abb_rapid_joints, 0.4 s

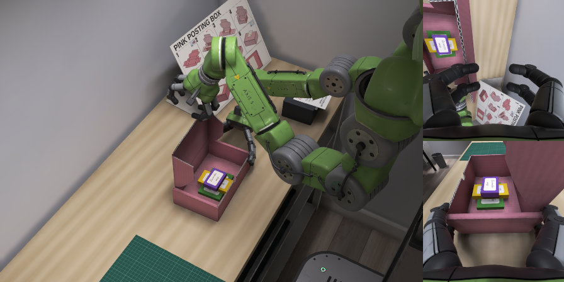R joints 4 13 37 16 94 -103 7, 518 -6 51, -6 88 -47, 100 6 0, 126, tips 19 -79 142, 18 81 141, -18 82 141, -18 -81 142. L joints -16 4 51 76 40 -134 -115, 602 84 289, 45 3 -89, 89 6 45, 47, tips 18 32 131, 18 -31 130, -18 -31 130, -18 32 131. Torso joints 787. Base. Camera 13 943 1287, 34 -58 -74, -86 -51 0
T_ROB_R: MoveAbsJ [3.7,12.8,36.7,16.3,93.5,-102.6,7.3], vmax, fine, tool0;
T_ROB_R: g_MoveTo 126.1;
T_ROB_R: Set_thumb [18.7,-79.3,142.4];
T_ROB_R: Set_index [18.4,81.3,141.2];
T_ROB_R: Set_middle [-18.4,82.1,141.0];
T_ROB_R: Set_ring [-18.4,-80.9,141.7];
T_ROB_L: MoveAbsJ [-16.5,4.2,51.3,75.9,40.3,-133.9,-114.6], vmax, fine, tool0;
T_ROB_L: g_MoveTo 46.7;
T_ROB_L: Set_thumb [18.4,31.8,130.6];
T_ROB_L: Set_index [18.4,-30.8,130.3];
T_ROB_L: Set_middle [-18.4,-31.1,130.3];
T_ROB_L: Set_ring [-18.4,31.6,130.6];
Set_torso [787.0];
Set_base [0.0,0.0,0.0];

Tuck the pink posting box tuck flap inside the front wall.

T_ROB_R: MoveAbsJ [3.8,13.6,35.8,15.9,93.7,-102.7,6.7], vmax, fine, tool0;
T_ROB_R: Set_thumb [17.3,-59.7,148.5];
T_ROB_R: Set_index [19.4,50.6,150.2];
T_ROB_R: Set_middle [-17.4,41.1,151.1];
T_ROB_R: Set_ring [-17.4,-34.9,150.7];
T_ROB_L: MoveAbsJ [-19.3,-6.0,47.3,89.8,30.0,-123.2,-120.1], vmax, fine, tool0;
T_ROB_L: g_MoveTo 47.7;
T_ROB_L: Set_index [18.4,-32.5,131.0];
T_ROB_L: Set_middle [-18.4,-31.5,130.7];
T_ROB_L: Set_ring [-18.4,32.2,130.5];
